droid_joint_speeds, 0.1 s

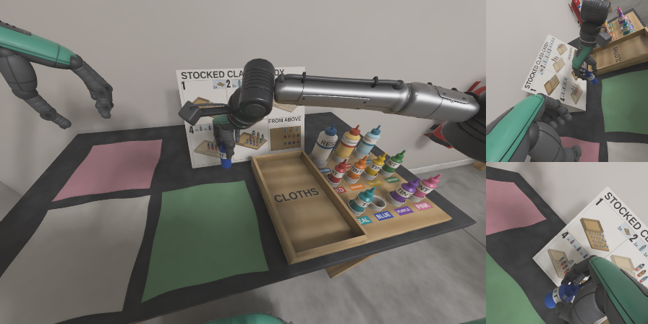R joints 114 39 -94 114 67 -70 62, 522 -26 122, 2 0 -100, 94 33 1, 24, tips 15 27 124, 21 68 126, 4 66 124, -13 61 122, -27 63 109. L joints 78 53 -25 107 94 -100 -7, 480 219 260, 1 0 -100, -58 82 -1, 42, tips 15 -18 125, 22 -75 126, 4 -75 125, -12 -75 122, -28 -78 109. Torso joints 176. Base. Head -9 31. Camera 181 -13 403, 71 -13 -69, -15 -99 3

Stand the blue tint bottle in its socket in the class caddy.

[0.06, 0.65, 0.16, 0.45, 0.20, -0.02, -0.28, 0.91, 0.000, 0.000, 0.000, 0.000, 0.000, 0.000, 0.000, 0.000, 0.000, 0.000, 0.000, 0.000, 0.000, 0.000, 0.000, -0.01, 0.01, 0.01, 0.00, 0.01, 0.00, 0.00, 0.56, 0.000, 0.000, 0.000, 0.000, 0.000, 0.000, 0.000, 0.000, 0.000, 0.000, 0.000, 0.000, 0.000, 0.000, 0.000, 0.000, 0.000, 0.000, 0.00, 0.00, 0.00]
